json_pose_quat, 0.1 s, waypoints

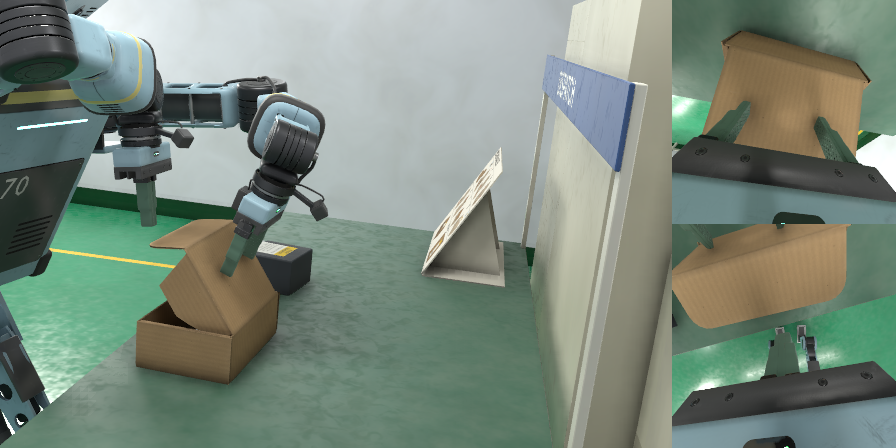R 338 19 213, 14 1 -99, 12 -99 1, 0. L 488 61 162, -35 -2 -94, 12 -99 -3, 90. Base. Camera 1067 -1090 552, -33 91 -24, 93 36 9
{"right": {"position": [0.338, 0.019, 0.213], "rotation": [0.000, -0.996, -0.063, -0.071], "gripper": 0.000}, "left": {"position": [0.488, 0.061, 0.162], "rotation": [0.003, -0.982, -0.063, 0.177], "gripper": 0.090}, "base": [0.000, 0.000, 0.000]}

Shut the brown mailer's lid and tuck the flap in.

{"right": {"position": [0.331, 0.030, 0.207], "rotation": [0.003, -0.996, -0.062, -0.069]}, "left": {"position": [0.469, 0.053, 0.141], "rotation": [-0.001, -0.983, -0.065, 0.174]}}
